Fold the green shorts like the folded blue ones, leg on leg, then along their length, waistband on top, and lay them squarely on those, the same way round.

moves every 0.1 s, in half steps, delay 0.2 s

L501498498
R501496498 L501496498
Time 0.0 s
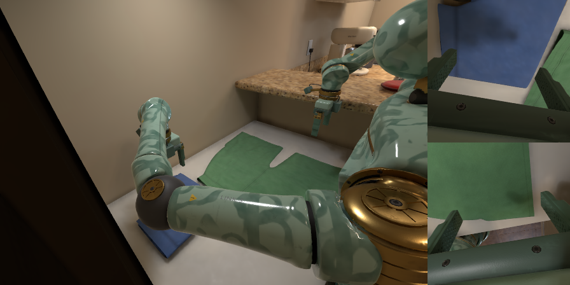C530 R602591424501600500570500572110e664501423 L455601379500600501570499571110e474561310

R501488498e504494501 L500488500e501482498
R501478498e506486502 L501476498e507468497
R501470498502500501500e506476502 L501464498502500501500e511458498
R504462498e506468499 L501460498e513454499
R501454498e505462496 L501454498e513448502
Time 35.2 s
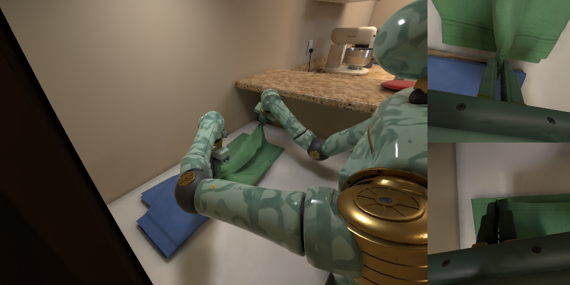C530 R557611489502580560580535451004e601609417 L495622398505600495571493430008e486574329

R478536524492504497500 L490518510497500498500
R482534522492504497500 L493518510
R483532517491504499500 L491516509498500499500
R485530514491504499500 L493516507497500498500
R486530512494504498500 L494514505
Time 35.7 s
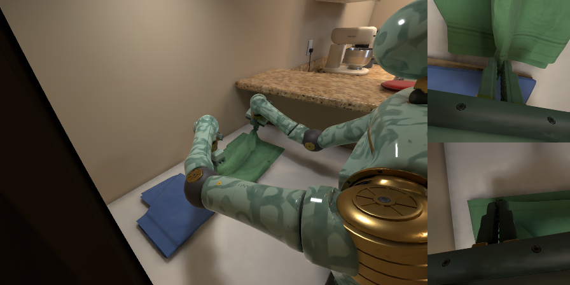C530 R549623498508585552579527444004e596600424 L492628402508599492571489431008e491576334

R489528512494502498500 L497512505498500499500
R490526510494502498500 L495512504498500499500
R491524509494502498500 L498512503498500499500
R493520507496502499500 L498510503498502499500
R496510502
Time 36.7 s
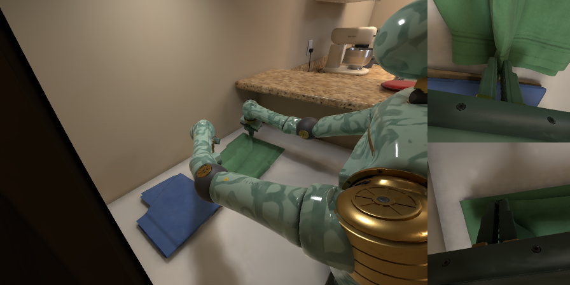C530 R545633502512589544577520439004e591591427 L490634404511599489571484431008e495577338

R494514505499500504500 L496510502
R494516505 L496512502
R494514505502500501510 L496510502500500500510
R496510502500498500500 L497506500500500500506
hold
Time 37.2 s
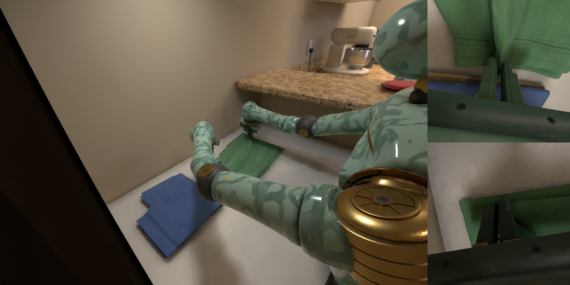C530 R544637504510589544577521439007e590588428 L489636405511599489570484431011e496578340

R500500500500500500497 L501498498500500500497
L501498498500500500493
hold
L500500500500500500507
hold
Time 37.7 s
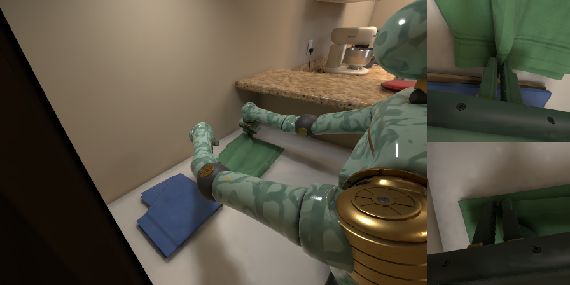C530 R544637504510589544577521440011e590588428 L489636405511599489571484431007e496578340

hold
R501498498500500500503
hold
R502500501500500500497
hold
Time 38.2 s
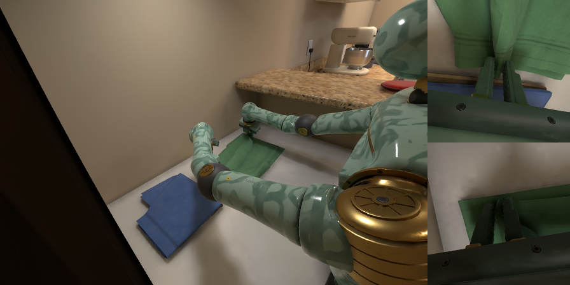C530 R544637504510589544577521440014e590588428 L489636405511599489571484431014e497578340

hold
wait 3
R501498498502500501503
hold
hold
R500500500500500500497
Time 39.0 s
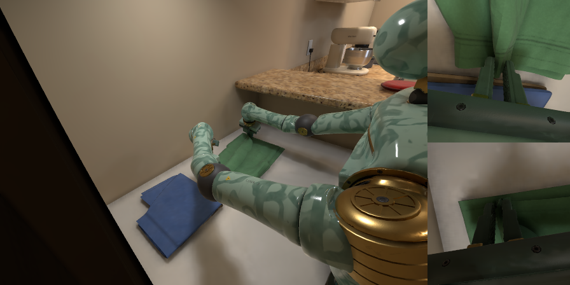C530 R544637504510589544577521440014e590589428 L489636405511599489571484431014e497578340

hold
hold
hold
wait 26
R501498498500500500515 L501498498500500500513
hold
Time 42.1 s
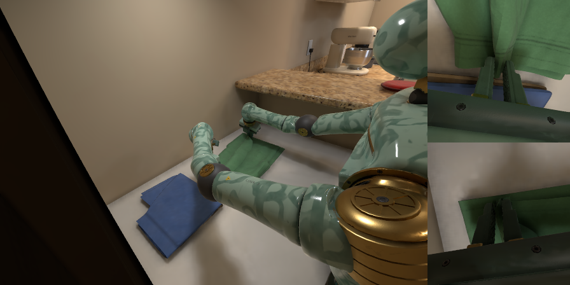C530 R544637504510589544577521440012e590588428 L489636405511599489571484431014e497578340

R500498500500500500511 L500498500500500500511
R500496500
hold
hold
hold
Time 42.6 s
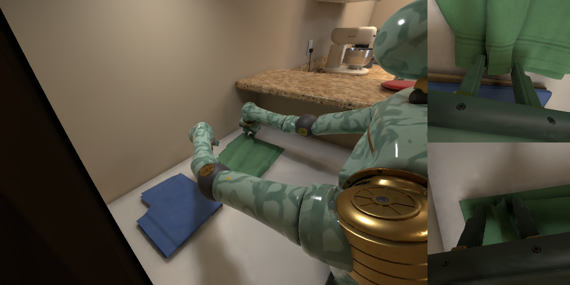C530 R543637504510589544577521440038e590588428 L489636405512599489570484431038e497578340

hold
hold
R503496500 L504498498
hold
R501498498 L501498498
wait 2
R497498500500498503500 L498498503503500502500
R495498504504498505500 L495500507504500505500
R494498505507496507500 L493500507505500506500
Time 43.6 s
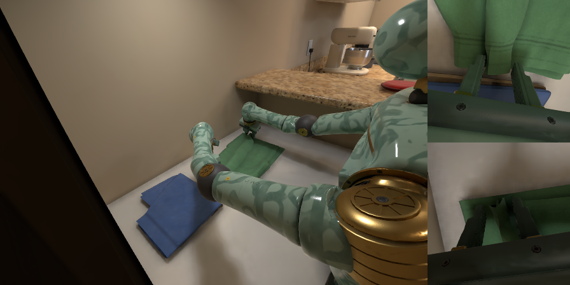C530 R544637504510589544577521440038e590588428 L489636405512599489570484431038e496578340

R491498506506496509500 L493500510505500506500
R488496506506496509500 L490500510505500506500
R487496508507496510500 L490498510507500507500
R489498509509494511500e519514504 L489498512509500509500
R489498509509494511500e519512504 L488500513509500509500
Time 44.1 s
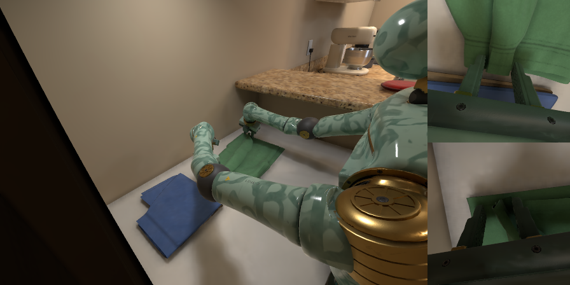C530 R541636505502587549577530444038e593592428 L487636407506600494571492430038e496578339

R487498511507494510500e513510502 L488500513509500509500
R486498510507494510500e510510503 L488498513509500509500
R486496510509496511500 L487498515509500509500
R487494511509496511500 L487498515509500509500
R487496511509494509500 L487498515509500509500
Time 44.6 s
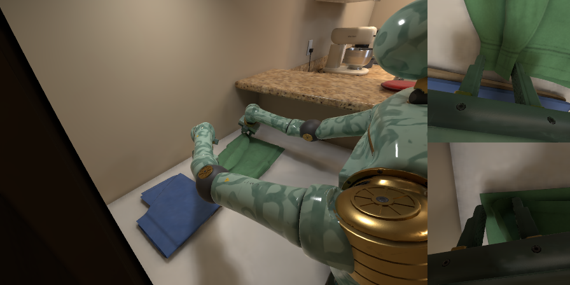C530 R538636508492583555577541450038e596594429 L484636411499600501572502430038e496578339

R487498511507494507500 L486498512507500507500
R489498509506496509500 L488498513507500507500
R489498509506496509500 L489496512507500507500
R490498507507496507500 L490496510507500507500
R493496507505498506500 L491498509505500506500
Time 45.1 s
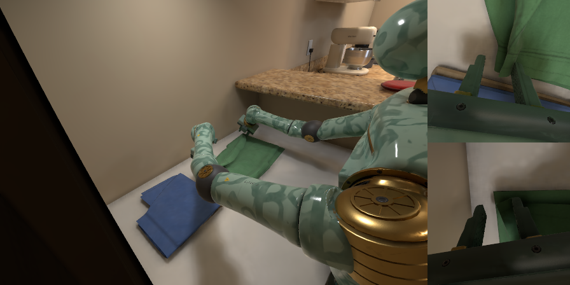C530 R534635511481578560574551457038e598596429 L480636415491599509571513431038e496578339

L494500505
R499498502 L499498502
hold
hold
hold
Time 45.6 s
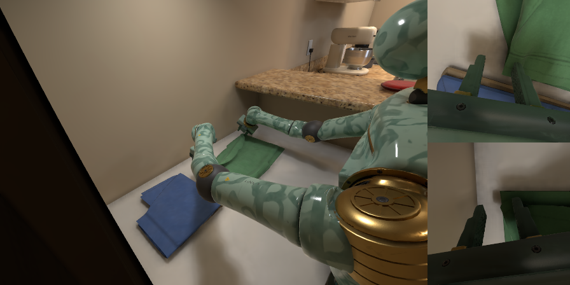C530 R532635512478575562573555460038e599596429 L478636417487599512570517431038e496578339

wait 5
R497500500500500503500 L500494500502498501500
R493498503499500504500 L500488500503496500500
R490498503498498506500 L500484497503496500500
R492500501497498505500 L500484497502494501500
R491498499497500505500 L498482496502494501500
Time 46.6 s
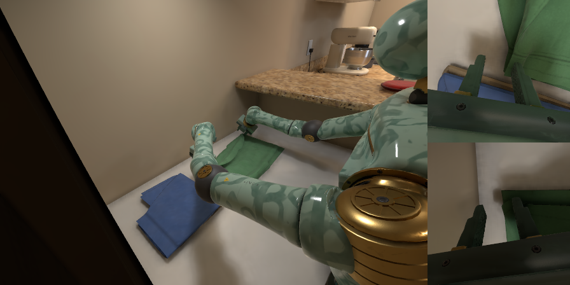C530 R531635513475575562572557460038e598595429 L478634417487598513572518433038e495578338

R488498496497500508500 L498482496502494501500
R487498493497500508500 L496482495504492501500
R490498490495500507500 L496480495504490501503
R489498485493500507500 L495478494503488500500
R487500481490500507500 L494476491504482498500
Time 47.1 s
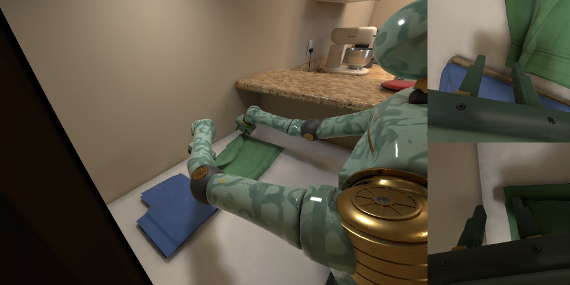C530 R528635512471576559569559458038e597594429 L477629416485598515577521439041e492577336

R483500476490500507500 L494476488506480499500
R480498469488500506500 L493476485506480499503
R481498464488500506500 L493476483504478498500
R478498462488502506500 L493476483504478498500
R476498461487502508500 L493478483506478499500
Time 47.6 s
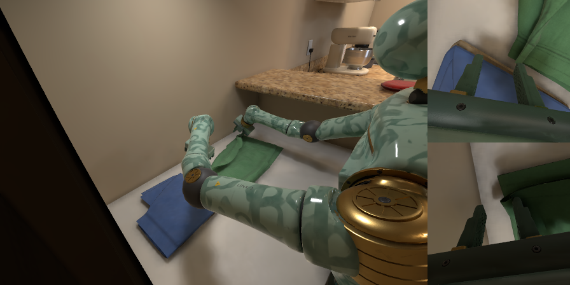C530 R523635505466579551565559452038e596596427 L475623413484597516587522455044e488575332

R478498462487500508500 L493478483507476497503
R478498462488500506500 L493480483507476497500
R480498466491500506500 L493482485507476497500
R488498479495500504500 L497490490504484498500
hold
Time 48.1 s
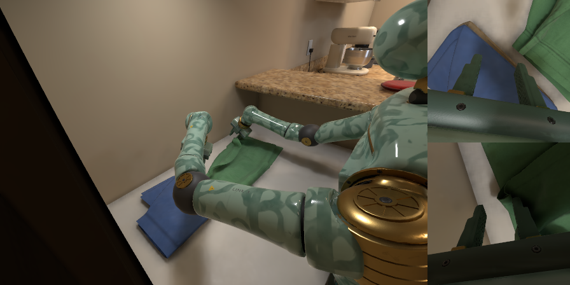C530 R517634495462582543561557446038e593597424 L473618409482597518594522475047e485573327

hold
hold
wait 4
R505500506501500498500
R511500513504500498500
R513500517507500497500
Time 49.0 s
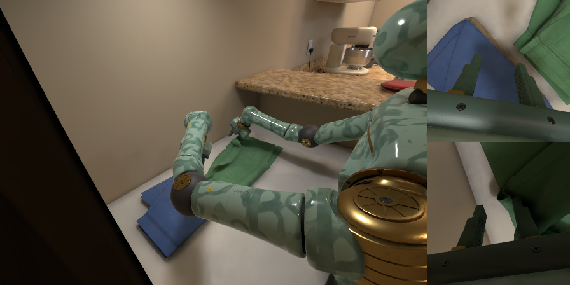C530 R516635494461582542561557445038e593598424 L473617408482597518595522479047e484573326

R513500519507500497500
R515500523508500496500
R517498524508500496500
R517498524508500496500
R517498527509500494500
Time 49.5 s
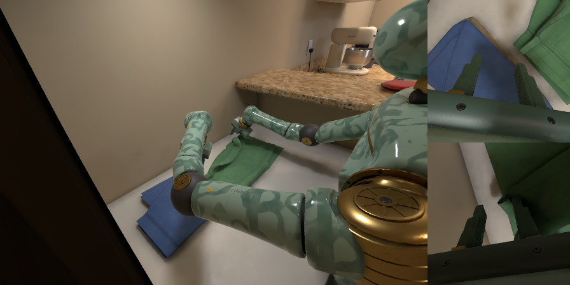C530 R520635499463581546562558448038e594597425 L473617408482597518595522479047e484573326

R519498528512498494500
R519498528512498494500
R520500527512500494500e511492513
R517498527512500494500e511492513
R519500526512498494500
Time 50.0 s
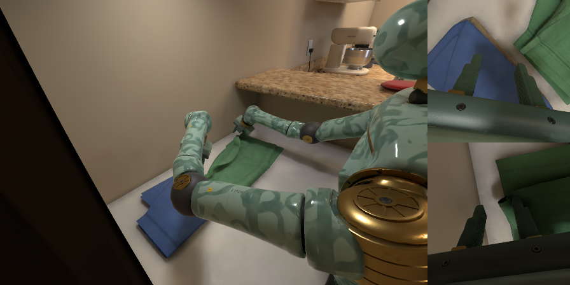C530 R525635506467578553566559454038e596596427 L473617408482597518595522479047e484573326

R515500523509498494500
R512498521508500496500
R512498518507500497500
R510498517507500497500
R510498514
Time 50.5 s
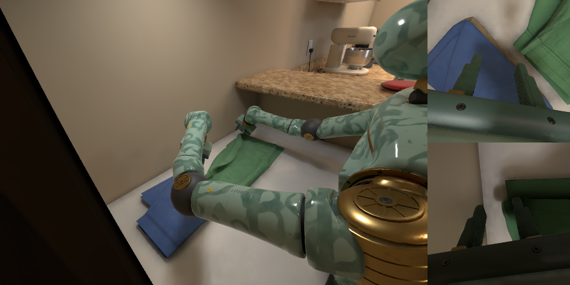C530 R529635513471575560569560460037e598594430 L473617408482597518595522479047e484573326

R505498506503500500500
hold
hold
hold
hold
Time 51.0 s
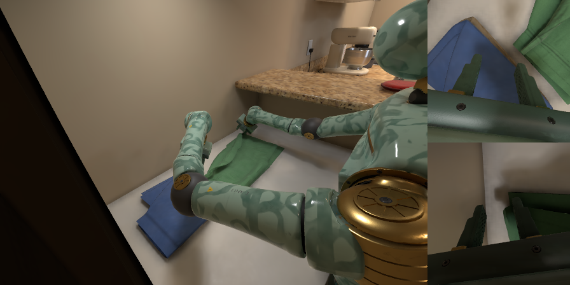C530 R530635516472573563570560462038e598593431 L473617408482597518595522479047e484573326

R500492500500498500500
R501486498
R501480498501498498500
R502480497
R504480498501498498500
R505482496500498497500
R505482496501496496500
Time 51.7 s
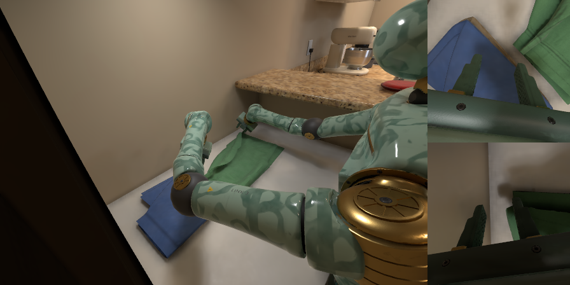C530 R530631516472573563571560463038e599594431 L473617408482597518595522479047e484573326

R505484493501492496505
R505486489500486493500
R504486483500482490505
R505486476501480488500
R503488472501480488500
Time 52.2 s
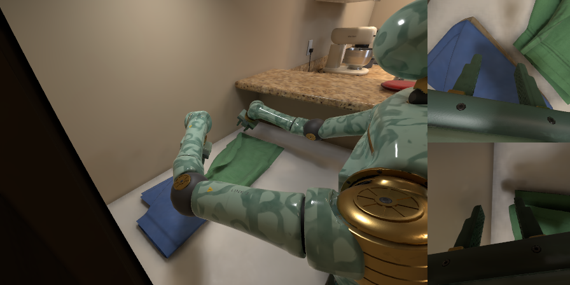C530 R532627514471574560578556470048e602595431 L473617408482597518595522479047e484573326

R502492480500488493500
R502496494500496497500
hold
hold
R501494481501490496505
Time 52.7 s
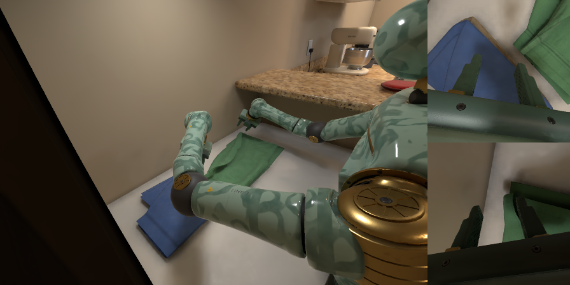C530 R532625509469576557584550479048e604597431 L473617408482597518595522479047e484573326

R501488461500482490510
R504488454500478486500
R502490452500476486505e515512496
R499496453500474486500e514510498
R499496453500474486507
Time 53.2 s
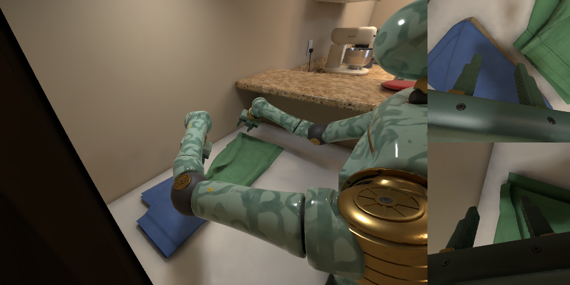C530 R532624503468578554589544489058e606600429 L473617408482597518595522479047e484573326

R500498451500472486500
R499500450500470486506
R498502447502468487500
R497502446501468488507
R497502446501470488500
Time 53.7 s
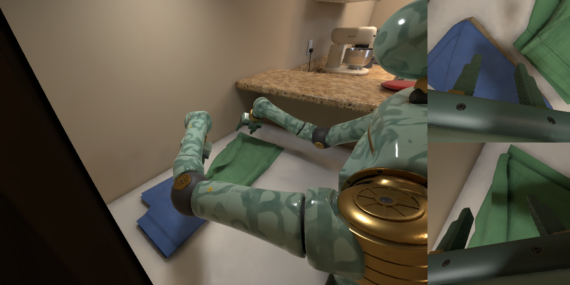C530 R532623488466582546594530516076e610605427 L473617408482597518595521479047e484573326

R495502445502470487507
R494502449502470487500
R496504450501470488505
R495506455501472488500
R496506458501472488503
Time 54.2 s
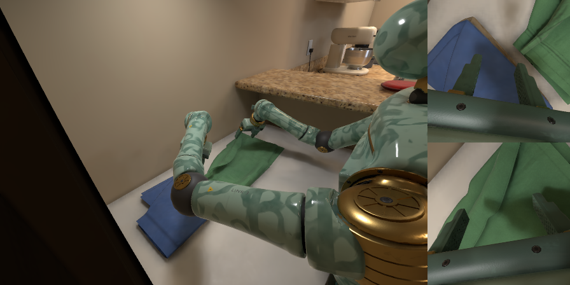C530 R531624475464585538589520541090e612607426 L473617408482597518595521479047e484573326

R496504460500474490500
R497506463500474490503
R497508466499476492500
R498508469500476493503
R497510470500476493500
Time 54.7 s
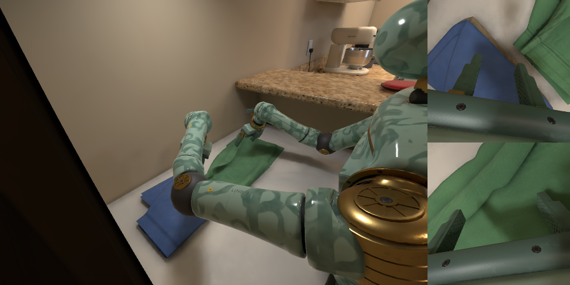C530 R530626463464588530577510563101e612608425 L473617408482597518595522479047e484573326

R498510472500478493500
R499510474500480493500
R497510476500480493505
R496510478500482493500
R498510479499482494500
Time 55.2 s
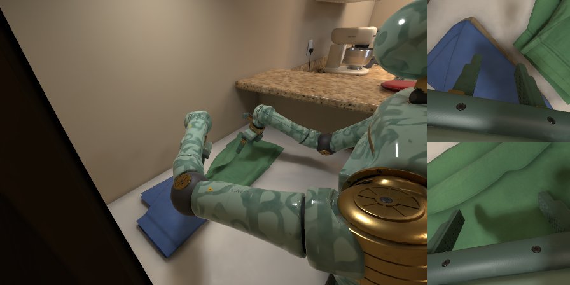C530 R529630455465591522561504579109e612609424 L473617408482597518595522479047e484573326

R498510482499484494500
R499508484499486494500
R499504492
hold
R501498498500500500500
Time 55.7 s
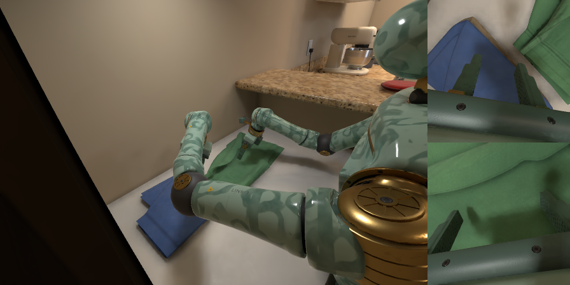C530 R528632450467593517549501587109e612609424 L473617408482597518595522479047e484573326

R501498498
R500500500
R499508502497496493500
R497518500492494487500
R494520501492494484500
R494516505492494484500
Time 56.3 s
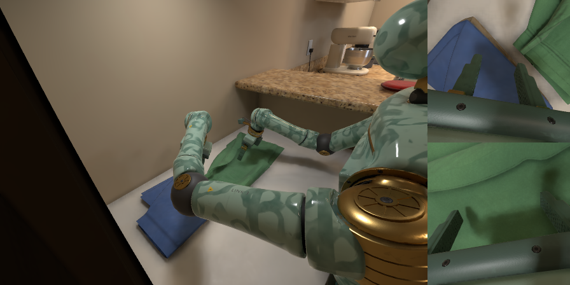C530 R528634450470594515547501588109e609608424 L473617408482597518595522479047e484573326

R491512506492496484500
R489512505493496485500
R487512505494496488500
R485508507494498488500
R484504506497498490500
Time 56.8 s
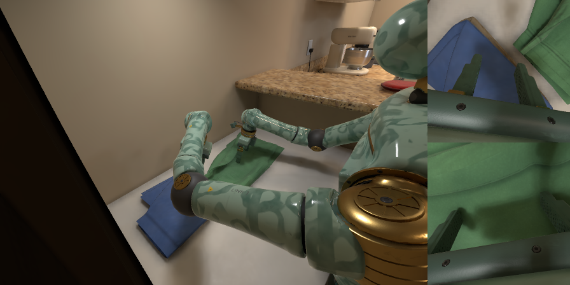C530 R525639452484599506543501590109e599602424 L473617408482597518595522479047e484573326

R484502506497498493500
R483500507
R481498509
R480498508
R481498509
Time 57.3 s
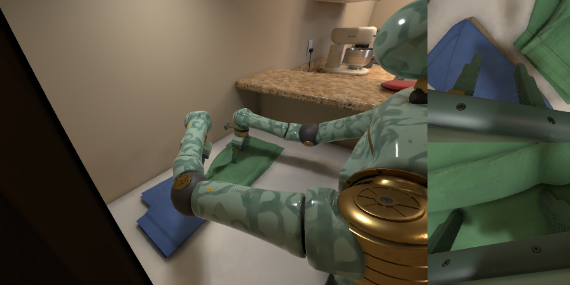C530 R520640455491600503542501591109e591595424 L473617408482597518595522479047e484573326

R481500509500500503500
R481498509504500505500
R481498509504502505500
R481498509503502507500
R481498509503502507500
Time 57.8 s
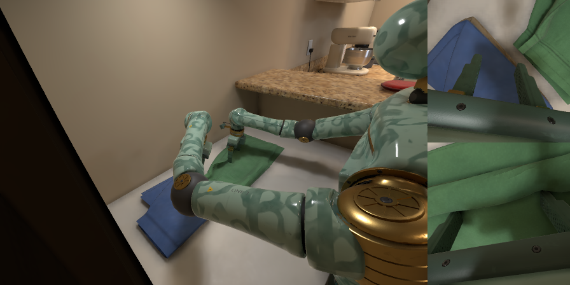C530 R515640457489599504542501591109e586591423 L473617408482597518595522479047e484573326

R483498507504502505500
R489498505
R497498500500500503500
hold
hold
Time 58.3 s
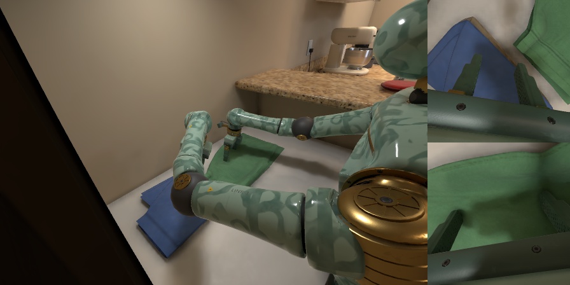C530 R511640459485599506544501590109e584588423 L473617408482597518595522479047e484573326

hold
hold
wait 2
R502492504502506501500
R503484507503512502496
R503480510505516503500
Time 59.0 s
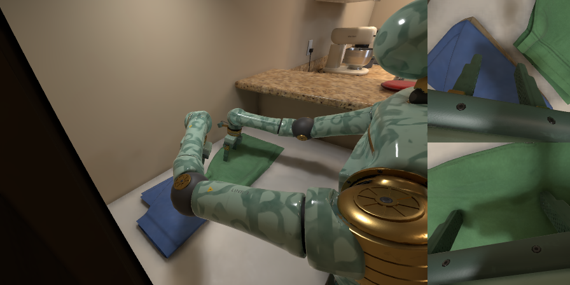C530 R511639460484598507545501589109e585589423 L473617408482597518595521479047e484573326

R503478510505516503497
R503480512505516503500
R505482513507518505495
R506484516505520506500
R506486519504522508492
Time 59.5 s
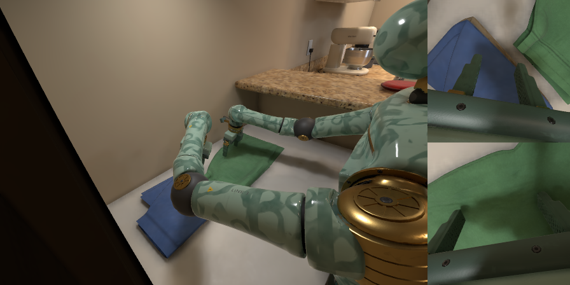C530 R512634462482598513557499582097e587590424 L473617408482597518595522479047e484573326

R507490522504524508500
R509490526503526510491
R511490533503528512500
R513490537503528512491
R512492538503530512500
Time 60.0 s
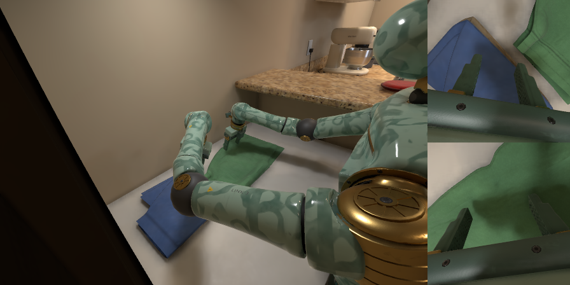C530 R514631470478595522576503565080e591592426 L473617408482597518595521479047e484573326

R514494542504532515490
R514494542504532515500
R513494544503532512491
R513496544503532512500
R513496541504532515492
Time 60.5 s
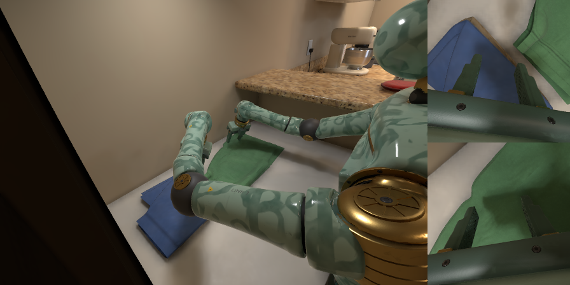C530 R517630480474591531589511543052e594593428 L473617408482597518595522479047e484573326

R512498538504530515500
R510500537503528517493
R509502536503528517500
R510502534501528516493
R508502533500528517500
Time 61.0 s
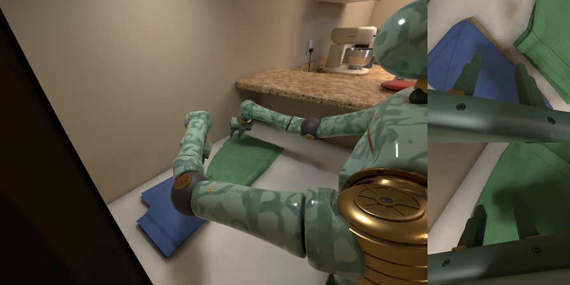C530 R520629491471587541596524517037e597593430 L473617408482597518595522479047e484573326

R508502533502526518493
R510504531503526517500e510498507
R509506529501526516493e505498506
R506504526501526516500
R505504523501524516495
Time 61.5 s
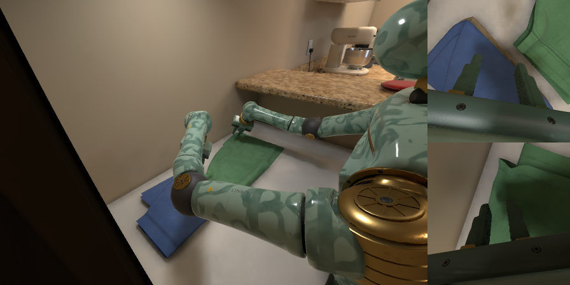C530 R522631501469581549591541490016e599593431 L473617408482597518595522479047e484573326

R505504521501522516500
R504506518500522514500
R502506514499518512500
R501506513499514512497
R502508511499514512500
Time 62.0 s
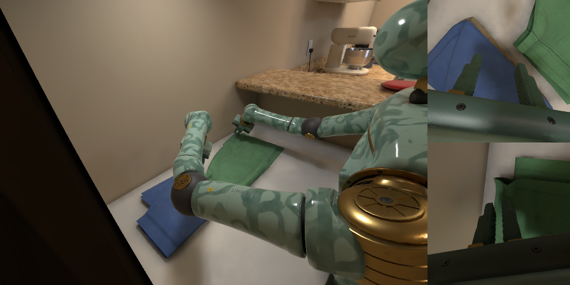C530 R523633507469577556580553472011e598593431 L473617408482597518595522479047e484573326

R503508510499512509495
R501508508499512509500
R501508508499512509500
R501508506499510509500
R501508506498508506500
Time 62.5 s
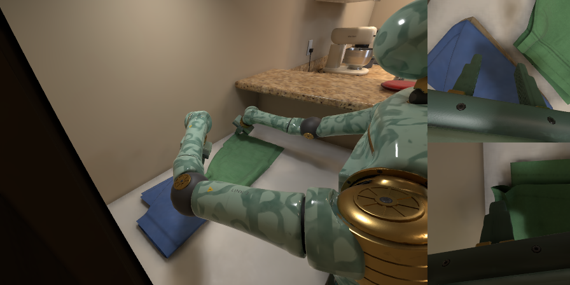C530 R524635509468575558572559463000e597592430 L473617408482597518595522479047e484573326

hold
R500500500500502503500
hold
hold
R494504505
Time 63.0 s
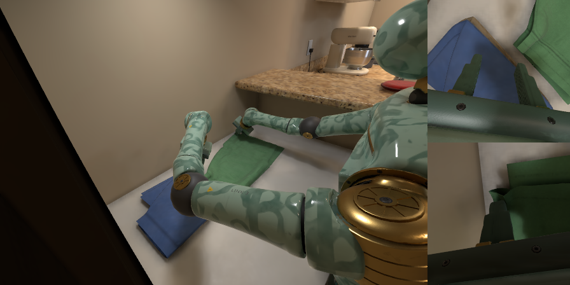C530 R524637511468574559567562459000e596592430 L473617408482597518595522479047e484573326

R489512509502498501500
R488514506503498502500
R494512505505500503500
R498510503
R499514502
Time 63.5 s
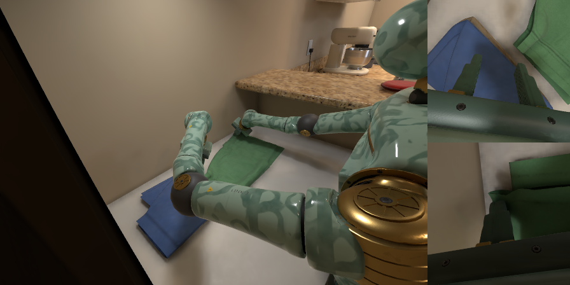C530 R521639512467573560567563460000e592588430 L473617408482597518595522479047e484573326

R500518500
R501520498
R504520498
R504520498
hold
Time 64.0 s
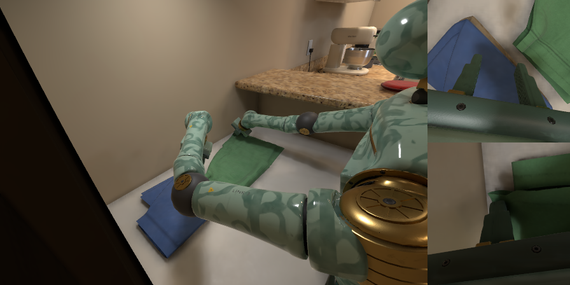C530 R521639513466571561566565462000e590586430 L473617407482597518595522479047e484573326

hold
R504512498
R506506499
R507504500
R512504501
